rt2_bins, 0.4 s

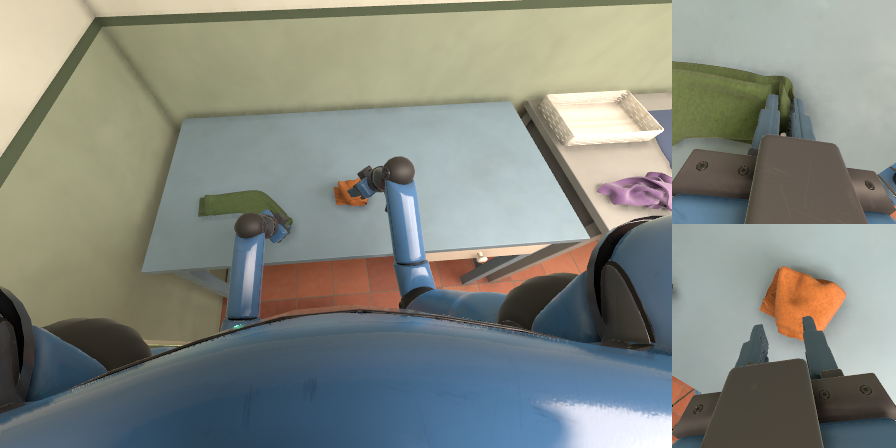R 543 -117 914, 41 32 -85, 61 -79 0, 40. L 478 135 820, 43 -21 -88, -77 -59 -23, 14. Base. Camera 90 -6 1581, 45 -4 -89, -9 -100 0

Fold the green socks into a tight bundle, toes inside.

0 128 128 128 128 128 128 145 128 128 128 128 129 127 235 128 128 128
